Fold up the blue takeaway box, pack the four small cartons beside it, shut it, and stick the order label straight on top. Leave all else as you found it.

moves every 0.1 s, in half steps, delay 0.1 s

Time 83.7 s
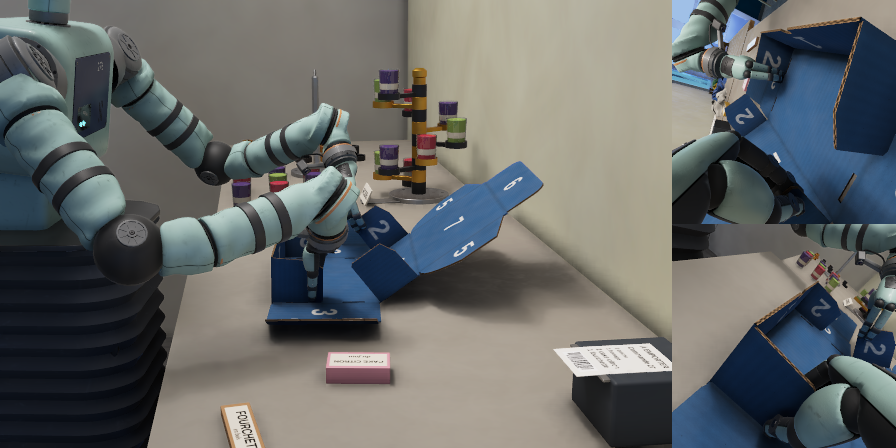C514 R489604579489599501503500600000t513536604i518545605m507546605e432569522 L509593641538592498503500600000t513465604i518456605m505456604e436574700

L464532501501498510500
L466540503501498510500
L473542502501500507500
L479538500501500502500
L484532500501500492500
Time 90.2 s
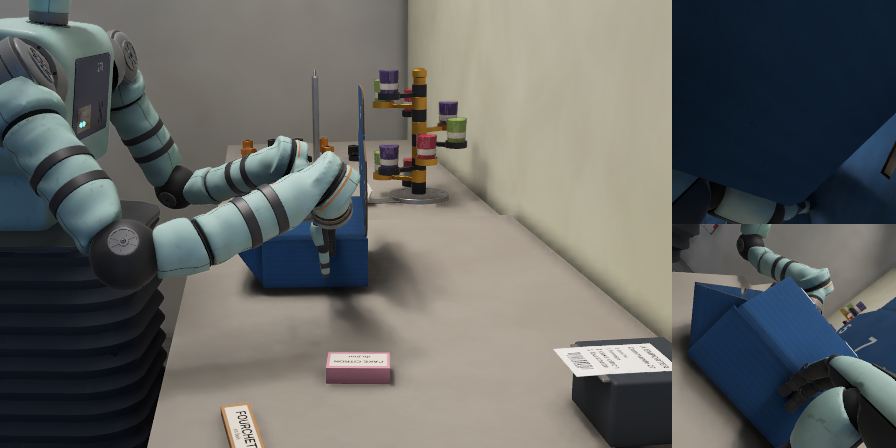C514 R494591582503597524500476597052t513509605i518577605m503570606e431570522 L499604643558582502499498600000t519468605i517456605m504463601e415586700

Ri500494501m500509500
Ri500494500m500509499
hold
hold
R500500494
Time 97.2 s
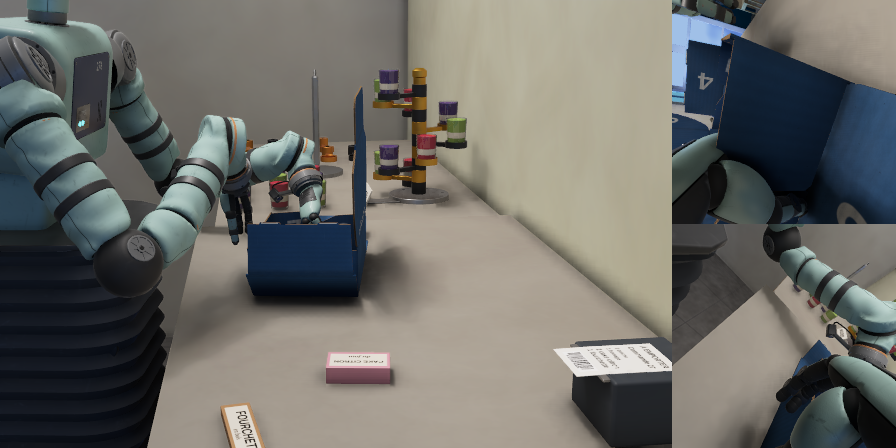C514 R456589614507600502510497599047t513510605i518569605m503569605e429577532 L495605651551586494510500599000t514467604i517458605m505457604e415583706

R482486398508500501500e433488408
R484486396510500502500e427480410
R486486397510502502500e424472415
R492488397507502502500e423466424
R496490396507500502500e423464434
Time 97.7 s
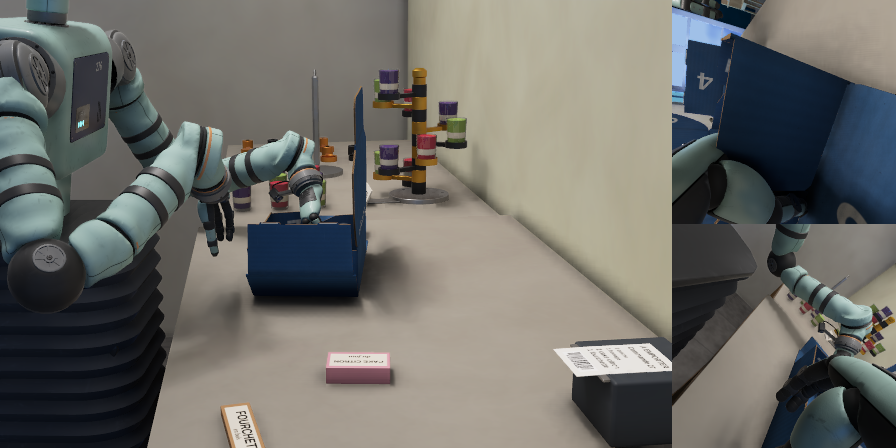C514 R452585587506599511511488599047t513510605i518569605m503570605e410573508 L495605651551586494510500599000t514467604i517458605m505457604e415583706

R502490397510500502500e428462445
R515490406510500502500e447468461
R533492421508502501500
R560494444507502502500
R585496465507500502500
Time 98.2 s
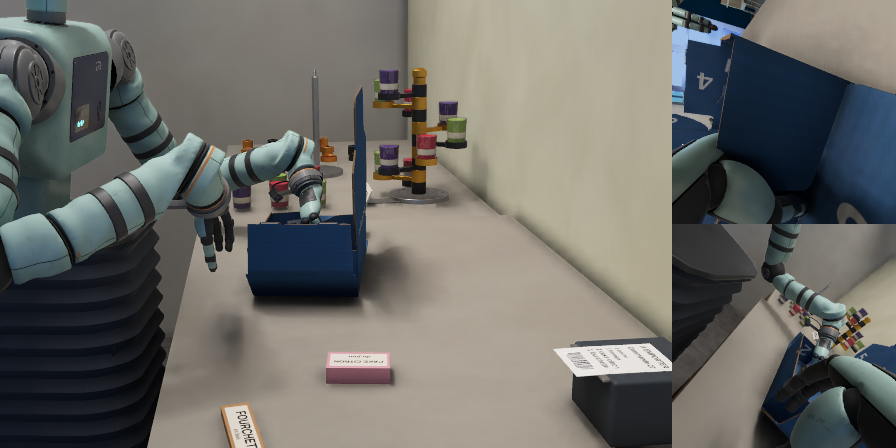C514 R456583562505598520512479597047t513510605i518569605m503570605e394564495 L495605651551586495510500599000t514467604i517458605m505457604e415583706

R598498486508500501500
R597498500508502501500e574510532
R576498504506502500500
R549498506
R525498505
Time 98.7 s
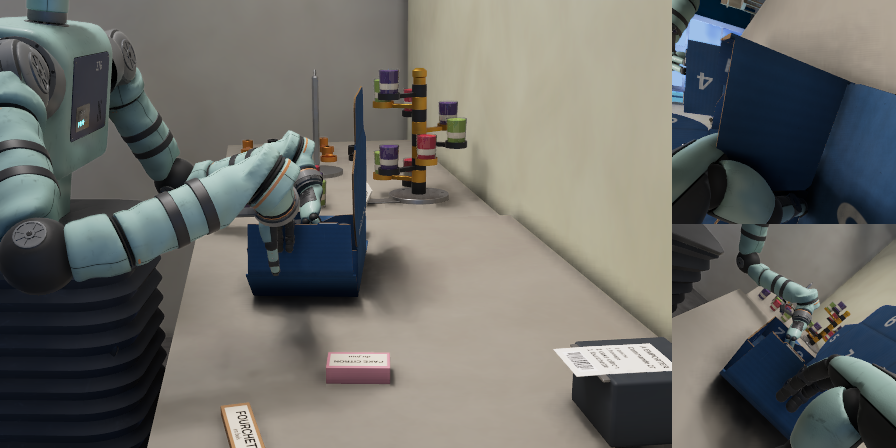C514 R479583559503596527513473595047t513510605i518569605m503570605e411564500 L495605651551586495510500599000t514467604i517458605m505457604e415583706

R508498504
R501498502502500499500
hold
hold
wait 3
R503500503
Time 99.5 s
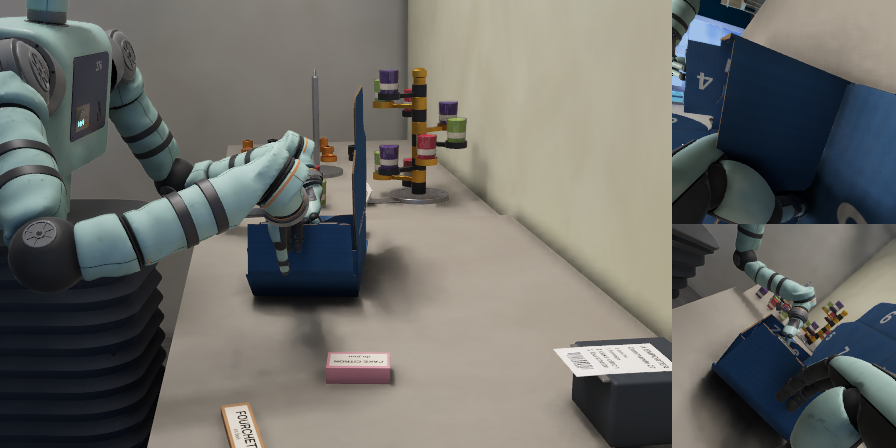C514 R481583560504596528512472595047t513510605i518569605m503570605e414564501 L495605651551586495510500599000t514467604i517458605m505457604e415583706

hold
hold
hold
R501498504 L500516503499498493500
R501498507 L500516503499500490500
R503498510502500499500 L500516503500500487500
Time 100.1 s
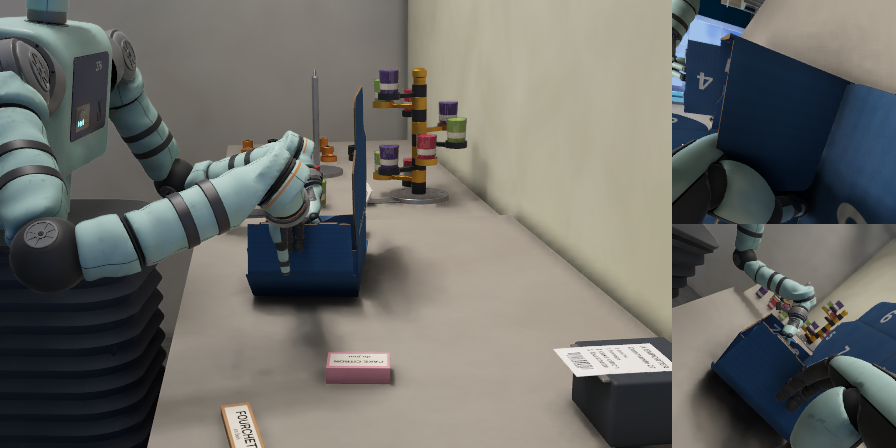C514 R481584560503596528512472595047t513510605i518569605m503570605e414565502 L495605651551586495510500600000t514467604i517458605m505457604e414583706

R504498515 L500516503500500482500
R506498516503500500500 L497516503499500477500
R504498517503498500500 L497516503498500476500
R504498515 L495518504496500477500
R503496510502500499500 L495520504496500477500
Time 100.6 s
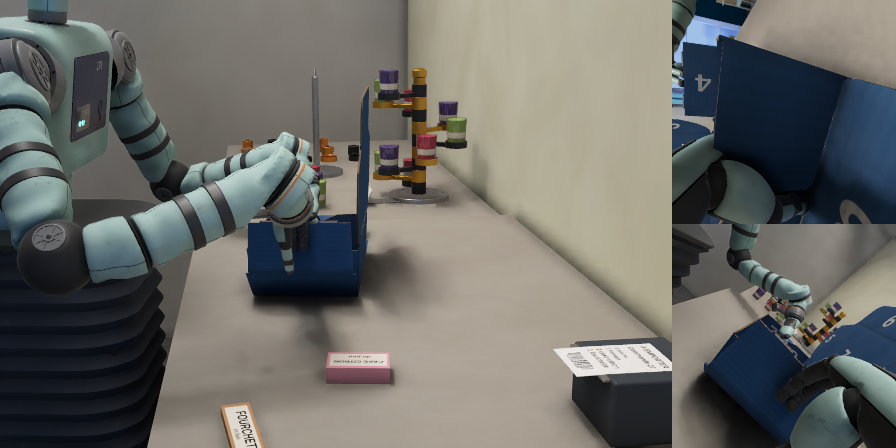C514 R483584563504595530512470595047t513510605i518569605m503570605e415566504 L496604651557582495510499599000t515466604i517457605m505457604e412584705

R501496507
hold
R500498503
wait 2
R499494508 L496520501496500483500
R501492517 L496518501497500487500
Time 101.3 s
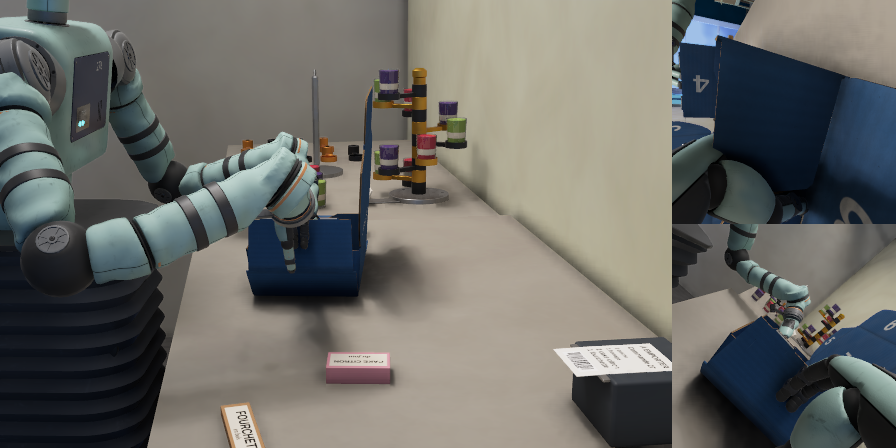C514 R483584564504595531512469594047t513510605i518569605m503570605e416566504 L496604651558581495510499599000t515466604i517457605m505457605e411584706

R501486533 L498514501498502491500
R503482547 L498512501498502494500
R505482556
R503488560m501500500 L498512501497500487500
R503496560e525514533 L498514501497500484500
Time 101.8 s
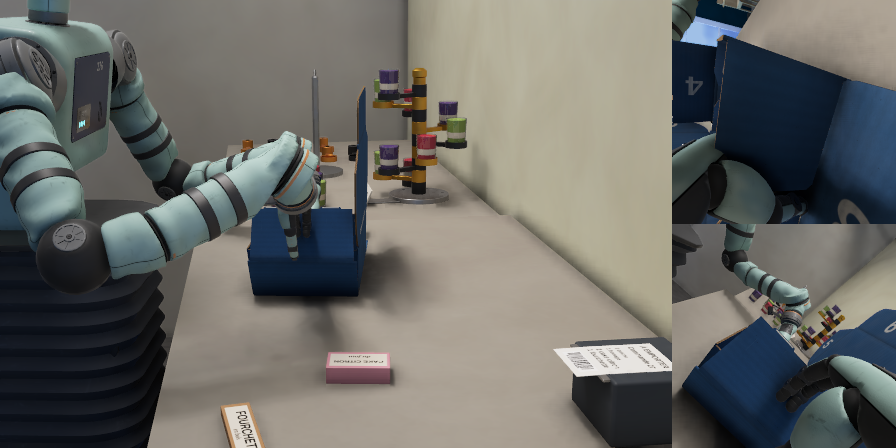C514 R484581574504595530512469594047t513510605i518569605m503569605e420567507 L495605651554584495511499599000t515466604i517457605m505457604e413583706

R505504559e521518537 L497516503497500484500
R505512559e518518537 L497518503
R504518554e514518535
R502518540i500501500
R501514526m499500500 L497518503497500484500
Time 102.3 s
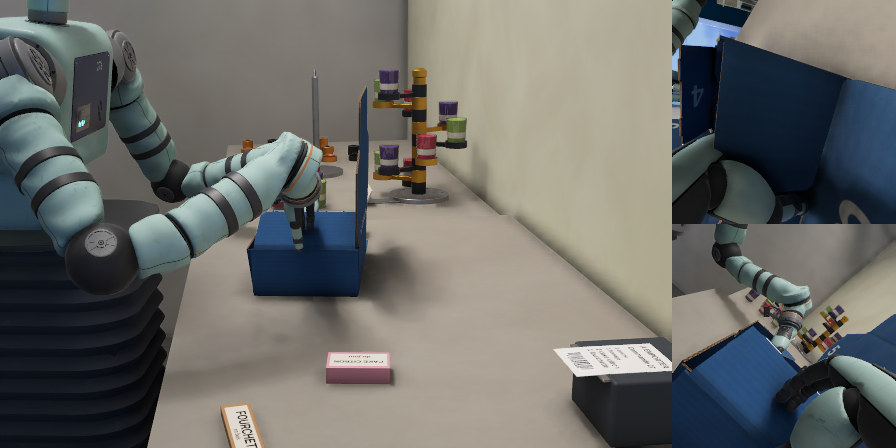C514 R485583589504595531512469594047t513510605i518569605m504569605e426571516 L495604651555583495511499599000t515466604i517457605m505457604e413584706

R500508513
hold
R500498503
hold
R500500503m500501501
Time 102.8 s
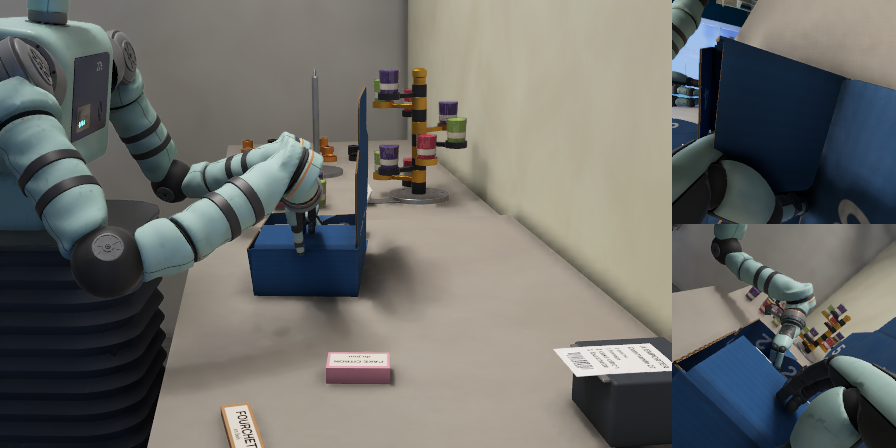C514 R485585592504595531512469594047t513510605i518569605m503569605e426572519 L495605651555583495511499599000t515466604i517457605m505457604e413584706

R501508504498498501500
R501518507496496501500
R501530510492496499500
R502540512486496502500
R501540510481498503500m500501500
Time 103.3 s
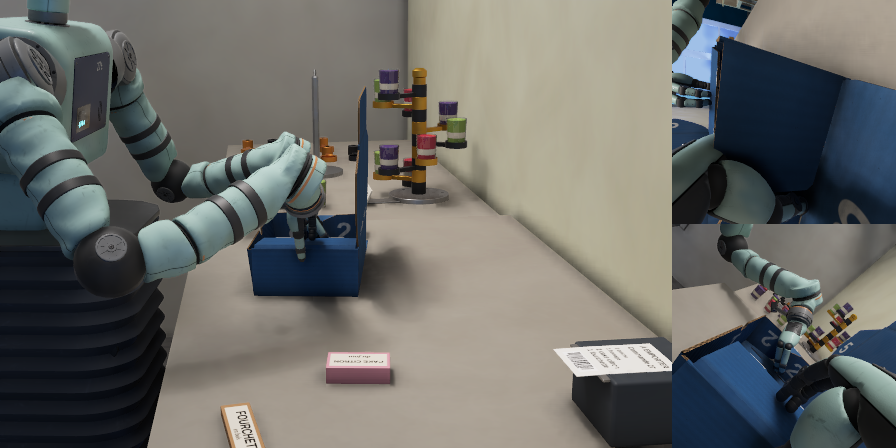C514 R486588593503596529510471595047t513510605i518569605m503569605e427572520 L495605651555583495511499599000t515466604i517457605m505457604e413584706

R500536506478498502500
R498526501483500501500
R499516498487500500500
R500508500493500501500i500499500
hold
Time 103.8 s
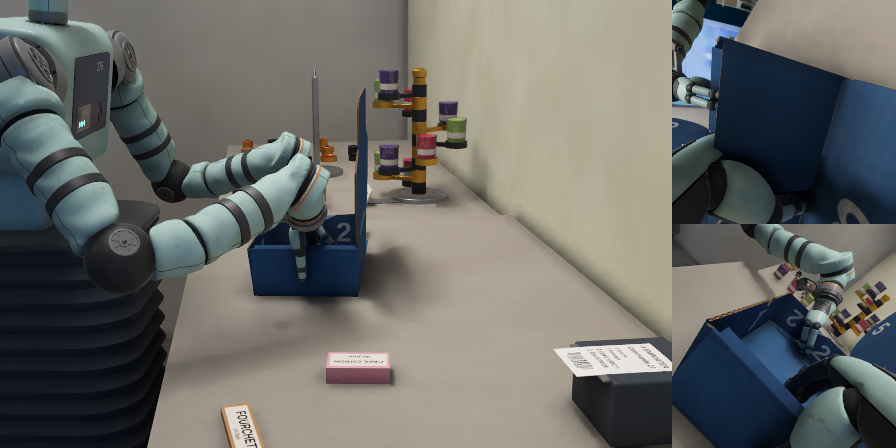C514 R486598594501599514509486599048t513510605i518570605m503570605e429572522 L495605651555583495511499599000t515466604i517457605m505457604e413584706

Rm500499500
hold
Rt500503500m501500500
R500500500497500500500t500505500m501500500
R500502500494500500500m500501500
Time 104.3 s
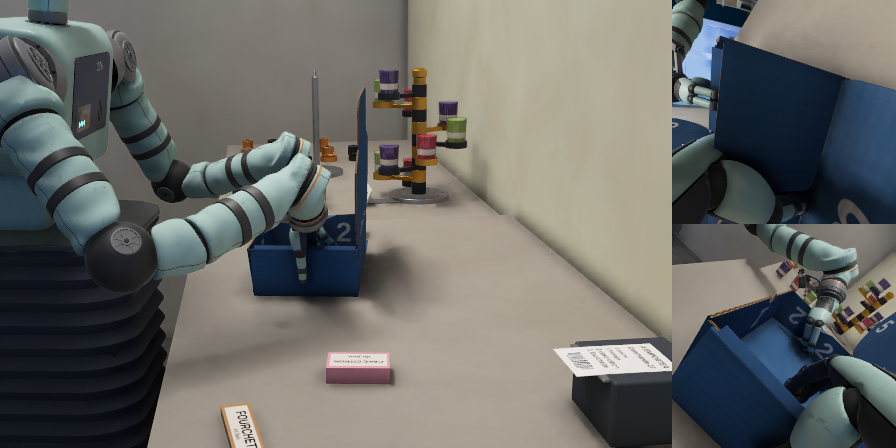C514 R486598594501599512509488599047t513511605i518570605m504570605e430571522 L495605651555583495511499599000t515466604i517457605m505457604e413584706

R502504499493500501500t499504500m499500500
R500506497488500502500t500505499i500496500m499498500
R500506497488500502500t500506499i500495500m500497500 L498518501
R502506499490500501500t500505499i500494500m500496500
R499506498492500499500t500504500i500495500
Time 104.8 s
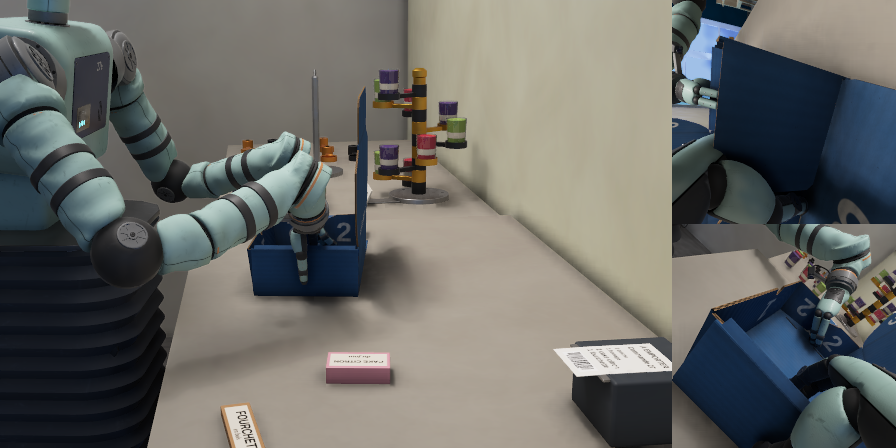C514 R486600593500600505509495600040t513517604i518568605m503569605e431570522 L495605651555583495511499599000t515466604i517457605m505457604e413584706

R499506498493500501500t500505500i500495500m500497500
R499506498494500502500t500506499i500495499m500497499
R499506498496500501500t500507499i500494499m500496499
R500504497494500500500t500507498i499493499m500495499
R500504497t501507499
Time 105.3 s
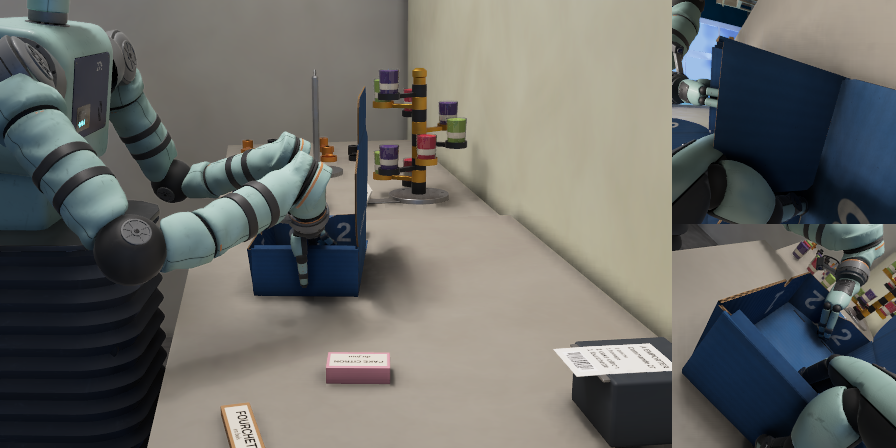C514 R486602591500600498509502600028t513523603i518562604m503564604e432569522 L495605651555583495511499599000t515466604i517457605m505457604e413584706

R500502497497500500500t501508499i500494500m500496500
R499502496t500509498i500494499m500496500e497506503
R499502496500500500500t500509498i500493499m500496500
R499500496504500499500t500509497i500492498m500496499
R499498496510500499500t501509497i500492498m500496499
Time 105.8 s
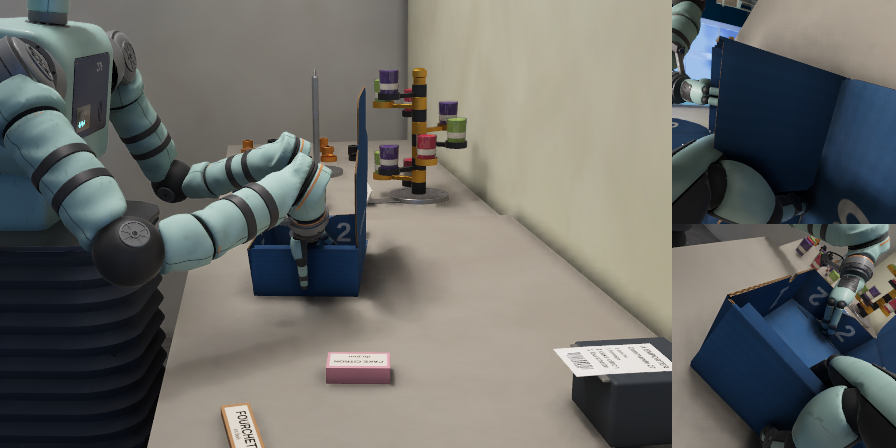C514 R486603590500600497509503600015t513530602i518556604m503558604e432570522 L495605651555583495511499599000t515466604i517457605m505457604e413584706

R499498496517500499500t501509497i500491498m500496499
R499498496520500499500t501509498i499491498
R500496497520500499500t501509497i499491497m500497499
R500496500517500499500t501510497i499490497m500496500
R498498501512500498500t501511496i500488496m500495499
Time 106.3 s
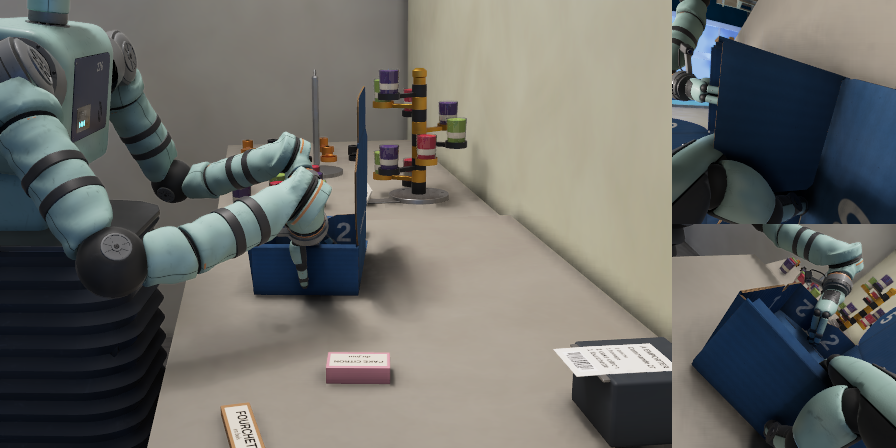C514 R486603589501599513509487599006t513535601i517552604m503554603e427573521 L495605651555583495511499599000t515466604i517457605m505457604e413584706

R498498501t501512496
Rt502514494i500487495m500495498
Rt502515494i499486495m501494498
Rt502516493
Rt502517492i499485494m501493497
Rt502519491i499484493m500492497
hold
Rt503520490i499482492
Rt503521489m500491496
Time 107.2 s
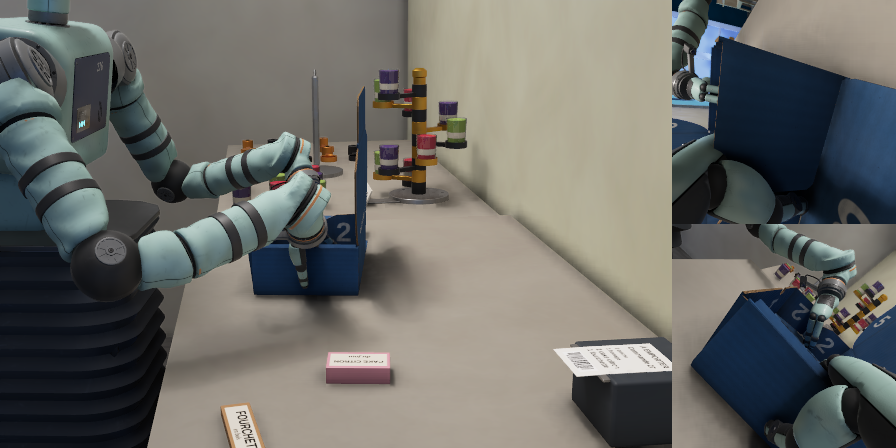C514 R486602589502599517509483598004t513535602i518551604m504552604e425574520 L495605651555583495511499599000t515466604i517457605m505457604e413584706

hold
Rt502523488i494482492
Rt501525487m500491496
R497498503499500498500t500522489i492484492m500492496
R498498504496500495500t500519491i492485493m501494497
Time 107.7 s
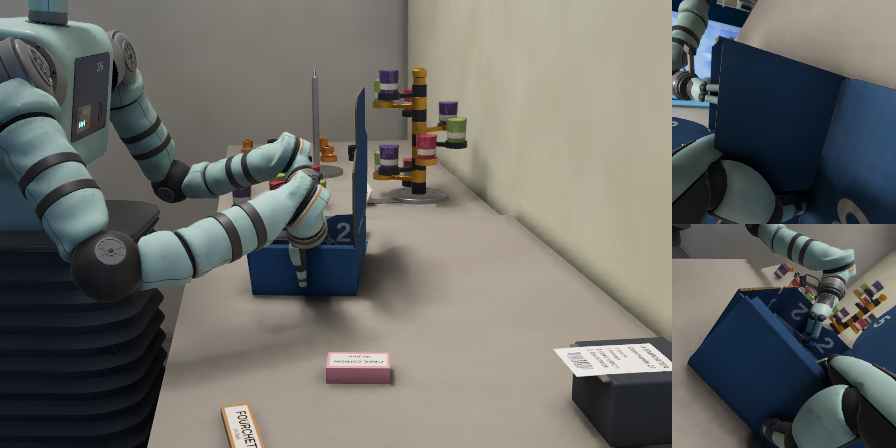C514 R486602589502599517509483598003t515534602i524549605m503551604e425574520 L495605651555583495511499599000t515466604i517457605m505457604e413584706

R498500504494500490500t500517493i494486494m501494497
R498500504489502483500t502514494i500487495m501494497
R498502504485502479500i501488495
R498506504485502479500t503513495i501489496
R498512504489504481500t502512495m500495497
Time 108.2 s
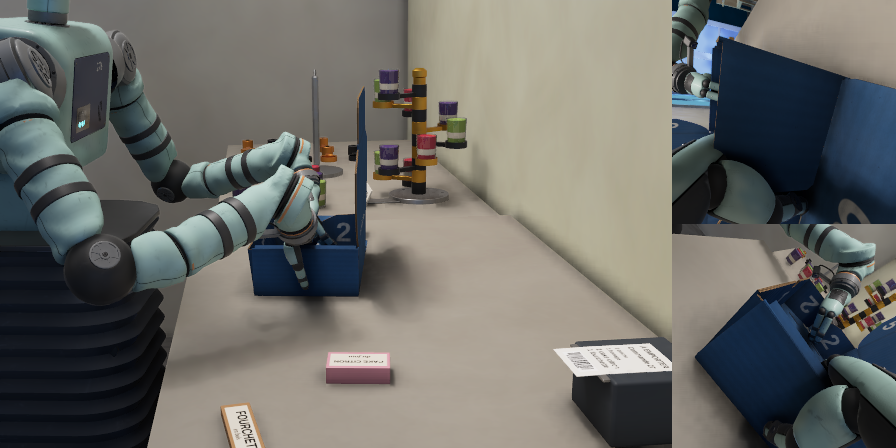C514 R486603589516598507508492599004t513534603i517550604m504551604e423575520 L495605651555583495511499599000t515466604i517457605m505457604e413584706

R498520504493502482500i500490496
R500526503495500488500t502512495
R498530501498500491500t502514494i499492497m500497500
R499532498499500493500e475520513
R499534498
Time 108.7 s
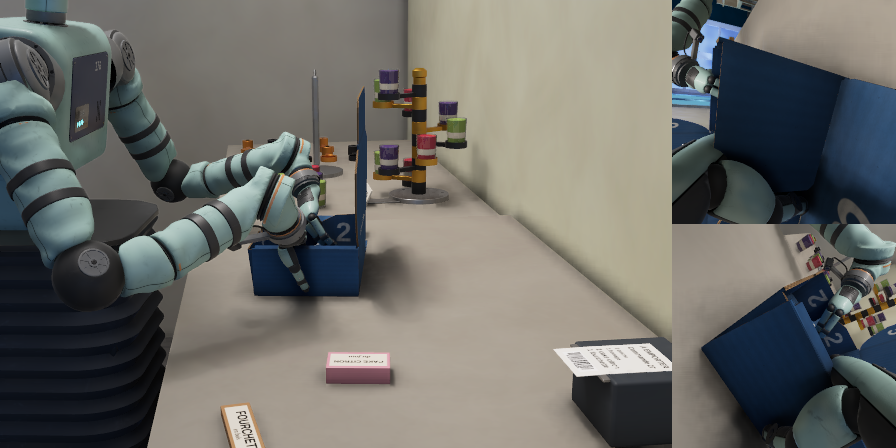C514 R486604590528596503510495599005t512532603i518548604m504550603e419577521 L495605651555583495511499599000t515466604i517457605m505457604e413584706

R500536497
hold
hold
hold
R502534499500498494500
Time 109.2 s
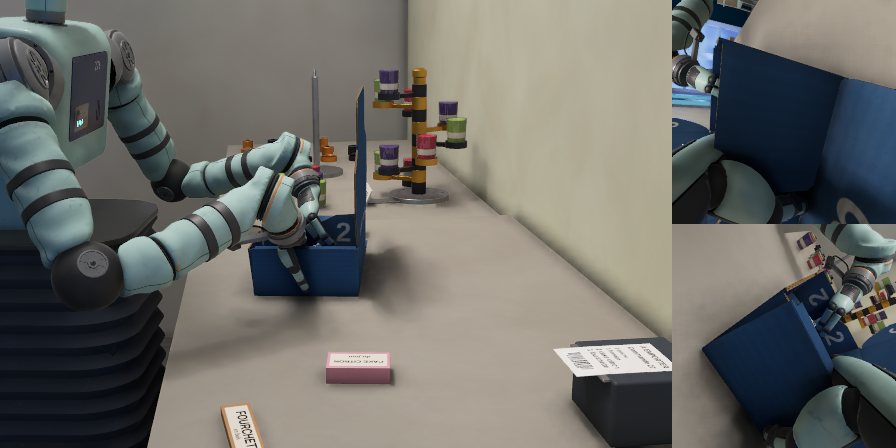C514 R485604590527596502510495599005t512532603i517548603m504550604e419578522 L495605652555583495511499599000t515466604i517457605m505457604e413583706

Rt503513495i500495498m500499499
Rt502510497i500497499m500501500
Rt502508498i500498500
R500536497t502507499i500499500m500501501
R500536497t502506499i500499500m500501501
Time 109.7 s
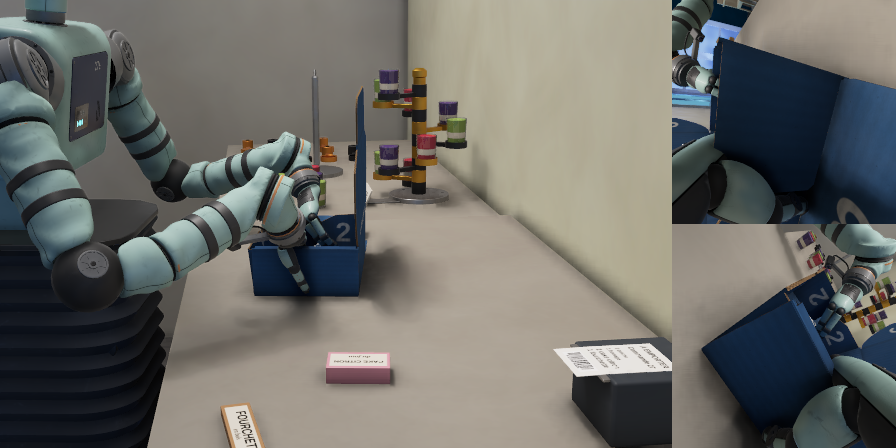C514 R485604590527596502511495599006t511530603i518548604m504550604e419578522 L495605652555583495511499599000t515466604i517457605m505457604e413584706

R502536496t502506499i500501500
R502536496t502505498m500501500
hold
Rt502505499
hold
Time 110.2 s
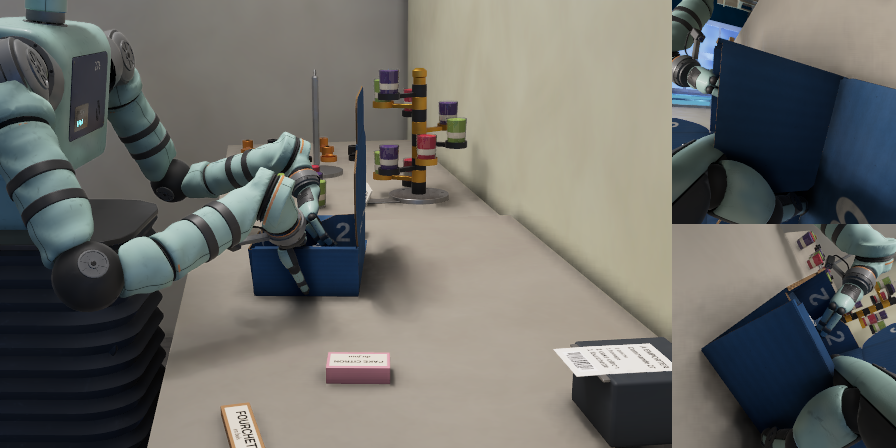C514 R485605590527596502510495599009t511529604i518549604m504551604e419578522 L495605652555583495511499599000t515466604i517457605m505457604e413584706

R500536494t502505499
Rt502507498i500499500 Lt502473486i499517491m499507496
R500534494t502513496i500495499m500498500 L499516498t500490497i500506498m500502499
R500530494498498494500t503519493i499491497m500496499 L499514498t500501500i500499500m500499500
R499524496495498494500 L500510500t500501500i500499500m501499500
R500518497495498494500t503519493i499492497m500496499 L499508498t500501500i500498500m501498500
R499514498495498494500i500491497 L497500500498500488500t500501499i500497500m501497500e477512488
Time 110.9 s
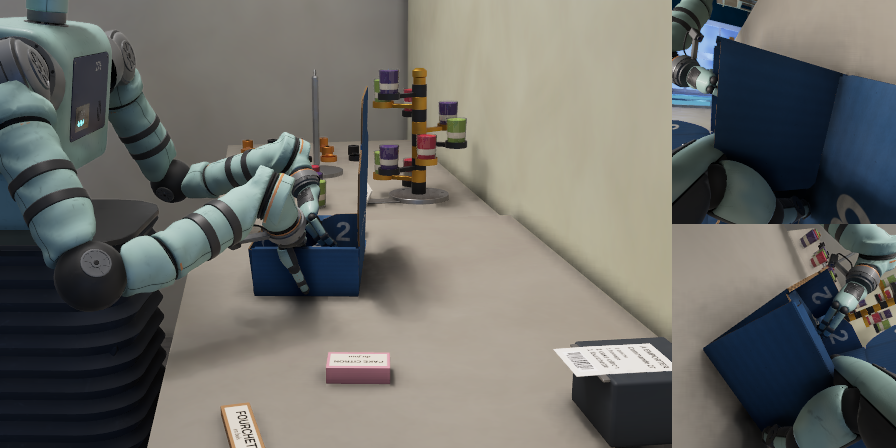C514 R485605590527596499510498599005t511531604i517548604m504550604e420578522 L495605652556583495511499599001t516469605i517456605m505456605e413584706

R499510498 L497492503497500497500t499504499i500493500m500494500
R499510498499498496500 L494472502500500513500t498511500i500487500m499488501
Rm500496498 L493450504503498529500t497518499i500483500m499484501
L493440504503498541500t498519500i500482500m499482501
L492438506504498549500i500485500m499485500
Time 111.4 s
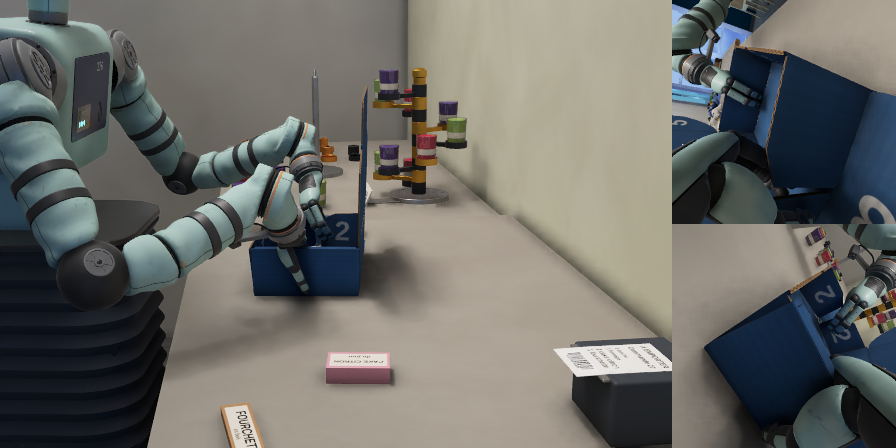C514 R485605590528596497509500600005t512532604i518548604m503550604e420578522 L494598652542590496510500600027t514482604i518441605m504442605e418580709

L494442518503496550500
L496452532498492551500
L498470559489482549500e518454534
L501488588483470545500e489472540
L501500607480464545500e475476545
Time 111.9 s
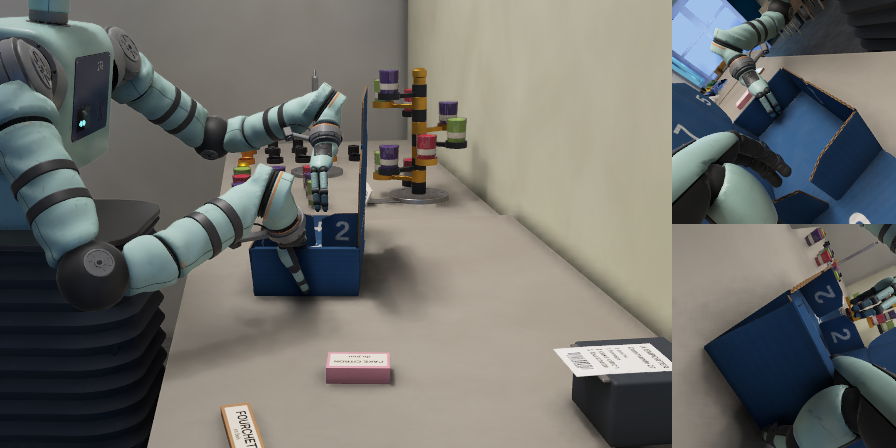C514 R485605590528596497509500600005t512532604i518548604m503550604e420577522 L491586663498600493498507600050t513492604i518429605m503430605e433563719

L502506611479462544500e474478540
L503514610479460544500e476480531
L502522605479460544500e484484521
L501534601481462542500
L501546591481462542500
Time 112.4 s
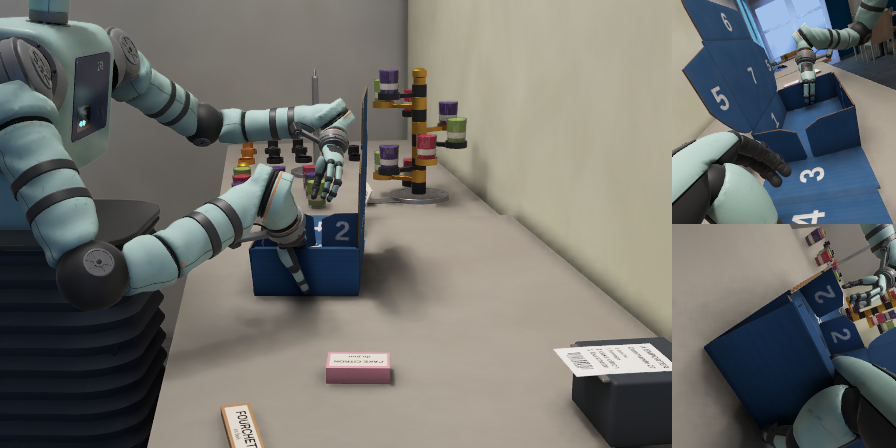C514 R485605590528596497509500600005t512532604i518548604m503549604e420578521 L491590692465587466457518589050t513492604i518429605m503430605e426557729

L500560562483468535500
L498568535488476526500
L497554513496486517500
L497534497501494507500
L498516494
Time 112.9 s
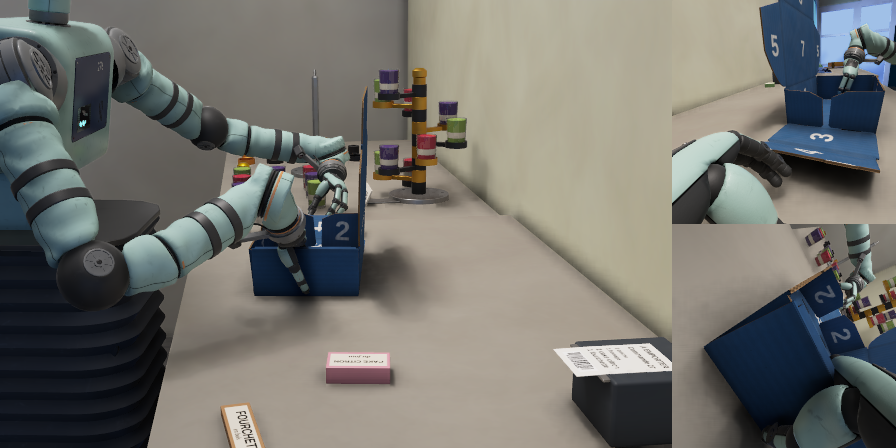C514 R485605590528596497509500600005t512532604i518548604m503549604e420578521 L490604704455571446434514574050t513492604i518429605m503430605e429559726

hold
hold
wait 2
L500500497t499500501
L502500496
hold
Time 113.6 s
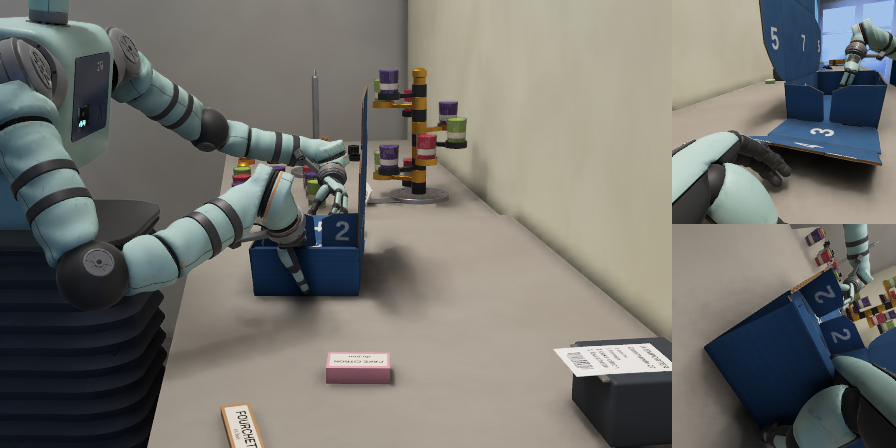C514 R485605590528596497509500600005t512532604i518548604m503549604e420578521 L490605703455572447434513574051t514493605i518429605m503430605e429559725

Lt498499500
hold
Lt497498500
L496500493
L495500478
L491500461502498499500t497498499e475524498
L485500439503498497500t496498499e462530501
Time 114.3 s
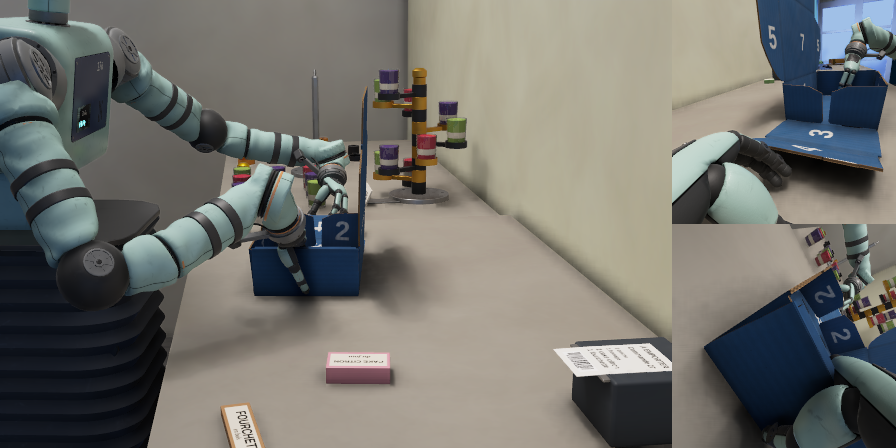C514 R485605590528596497509500600005t512532604i518548604m503549604e420578521 L490605700455572447433513574051t514493605i518429605m503430605e429560725

Rt503518492m500497499 L484496428502498496500
L484492428493500495500
L488482439483504489500t498499500
L494464458470508480500t500499500
L497452466466514471500t502501500
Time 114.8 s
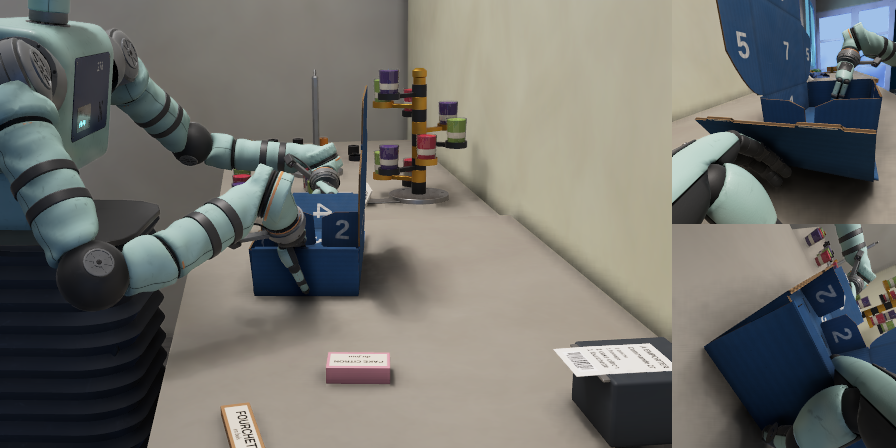C514 R485605590528596497509500600005t512532604i518548604m503550604e420578521 L487603684459571443436522573049t510491604i517430605m503430605e420567725

L499448459471518462500i501499500
L500448448481518456500
L500450438493520454500
L499452433504520455500i501498500
L500452432512520456500i500499500
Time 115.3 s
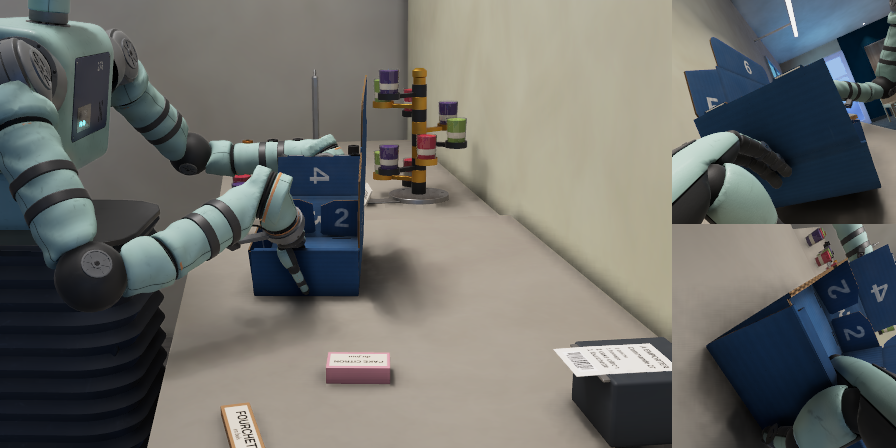C514 R485605590529596498509500600005t512531604i518548604m503549604e419578521 L488590673474572435460553575049t512492604i518430605m503430605e420572720

L500456432521520459500
L500468432526518465500m500498500
L499482436528516471500m500499500
L498502442530514477500
Rt503520492i499493497m501500500 L499518449527512482500i500488501m500492502
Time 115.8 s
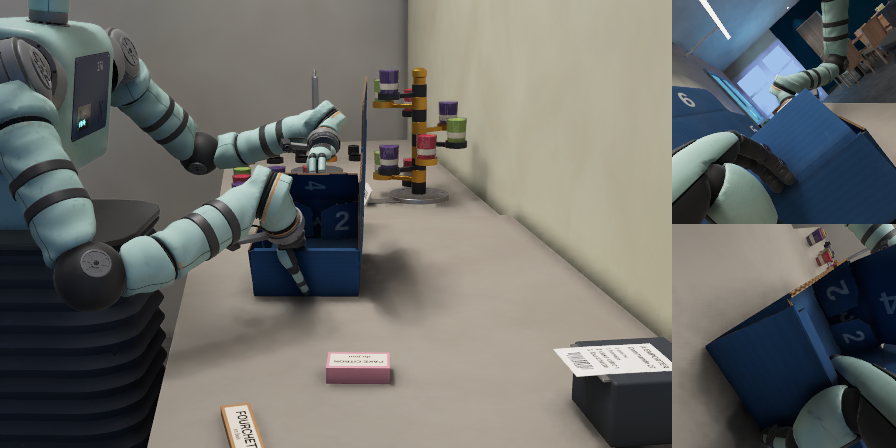C514 R485605590529596497509500600005t511530604i518546604m503548604e419578521 L489581655495590457495543590039t512492604i517442603m503438603e426571716

Rt504520492m500499499 L500522463518508490500i500484501m500490502
L499516483510504497500i500490500m500494501
Ri500493497m500498499 Li500498500
L499502498502500499500i500503500m500496501
Lm500498501
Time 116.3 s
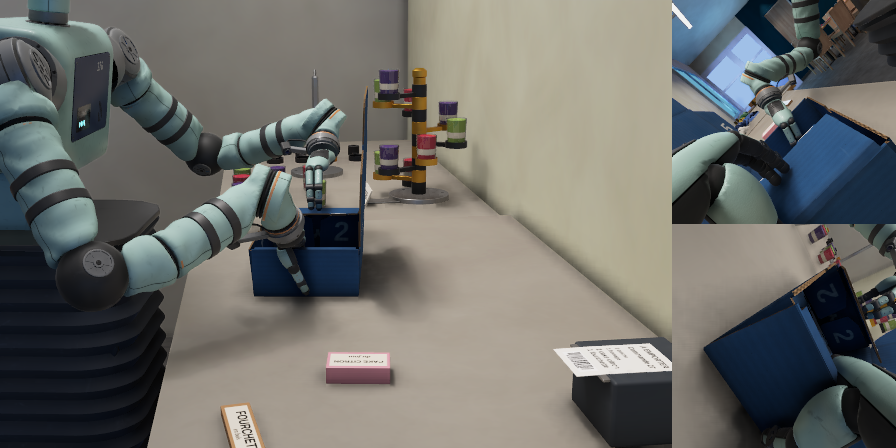C514 R485605590529596496510502599005t511530604i517546603m503548603e420578522 L489585649499595468503532595053t512492604i518425605m503428605e430571713

Li500503500
hold
L499504498m500500501e501506492
L499512496503502500500m500501500
L499524490506504500500
L500536487511504501500
